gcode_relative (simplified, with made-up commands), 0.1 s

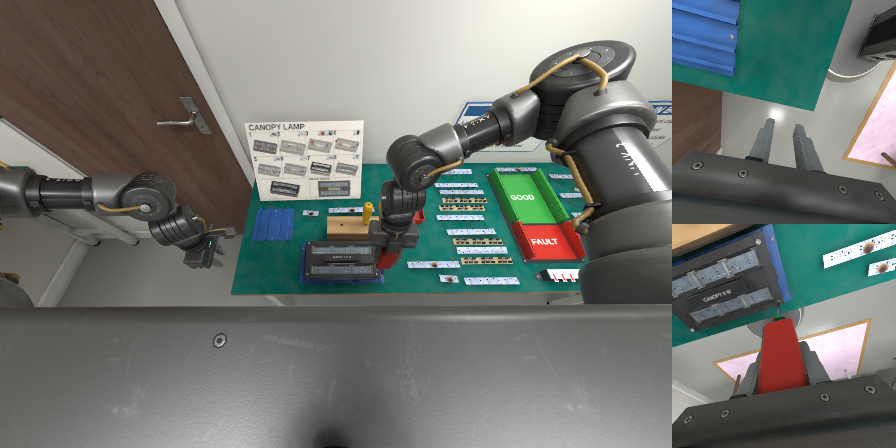R 323 -136 204, -31 1 -95, -7 -100 1, 42. L 350 350 141, 0 0 -100, -100 -1 0, 27. Base. Camera 114 0 782, 48 0 -88, 0 -100 0

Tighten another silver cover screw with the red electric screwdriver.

T1 G91 G1 X0.0 Y0.0 Z0.0 A0.0 B0.0 C0.0 S31.8
